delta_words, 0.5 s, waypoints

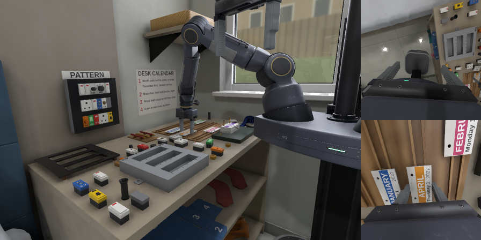R 26 287 1037, 0 100 0, 77 0 -63, 57. L 124 -54 419, 0 100 0, -54 0 84, 110. Base. Camera 1093, -1 21 98, 100 3 0

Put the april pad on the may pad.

R right 30 up 50 ccw 1 close 4 L right 1 B500500500
